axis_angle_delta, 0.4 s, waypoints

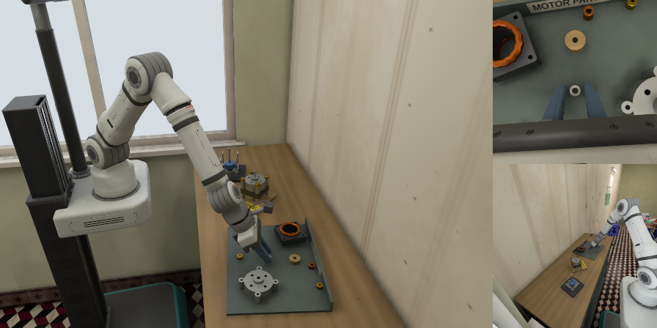R 485 -442 27, 49 -15 -86, -28 -96 1, 26. Camera 237 -1171 735, 22 85 -48, 97 -25 -1

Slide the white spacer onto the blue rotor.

position: 0.0 0.0 -0.1; gripper: 0.0
